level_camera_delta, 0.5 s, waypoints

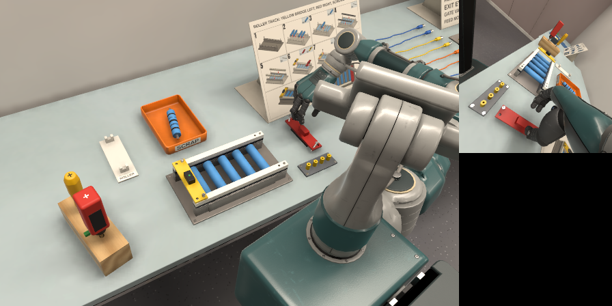R 264 776 830, -1 100 0, -86 -1 -51, 36, tips 15 21 124, 24 72 125, 6 72 125, -10 40 66, -22 39 60. Base. Camera 865, 4 75 66, 100 -6 0

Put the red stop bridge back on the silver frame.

R501553501501500499499t500500500i500500500m500500500r500501499l500500500 B500500500
